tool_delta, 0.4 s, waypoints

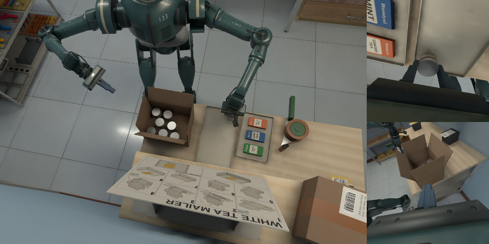R -401 979 548, 71 59 -38, -47 0 -88, 0. L 168 1173 493, 2 99 13, -98 -1 21, 47. Base. Camera 1228, -6 93 36, 100 7 0

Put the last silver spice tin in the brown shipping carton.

R500500500500500500503 L489527372500500501490 B500500500
